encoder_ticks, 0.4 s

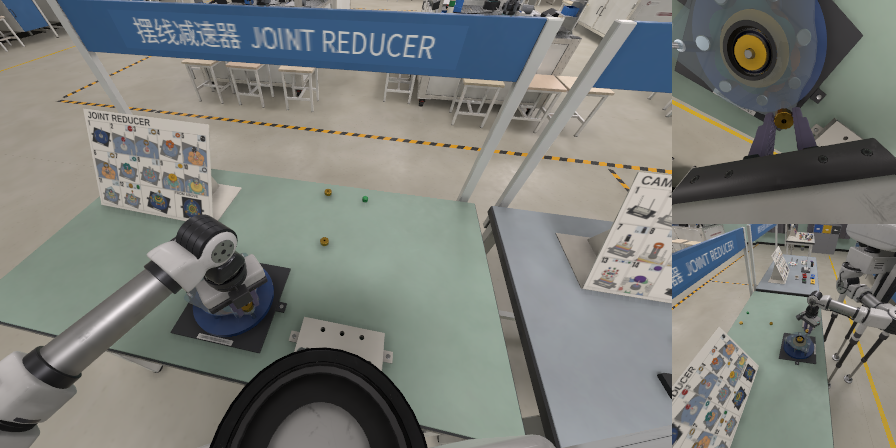R joints -99 89 89 141 90 91 109, 508 143 886, -1 0 -100, 48 -88 0, 24. Torso joints 627. Base. Head -9 49. Camera 247 -12 1416, 65 -10 -75, -15 -99 0
924,3060,3064,3656,3070,3088,3283,24,627,0,0,2048,1951,2602

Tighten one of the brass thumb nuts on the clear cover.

925,3058,3069,3657,3078,3088,3803,35,629,0,0,2048,1951,2602
